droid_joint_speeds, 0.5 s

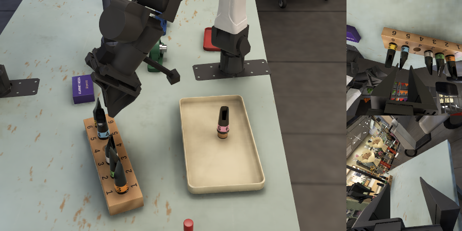R joints -67 -11 155 57 16 107, 278 -365 122, 85 47 -25, 24 -76 -61, 75. L joints 46 0 116 27 71 -24, 293 -3 103, 15 -65 -75, 97 23 1, 29. Camera 972 61 681, -74 7 -67, 11 99 -2

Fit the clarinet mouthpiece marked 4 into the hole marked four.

[0.00, 0.00, 0.00, 0.00, 0.00, 0.00, 0.00, 0.08, 0.23, 0.02, -0.27, 0.04, 0.08, 0.77]
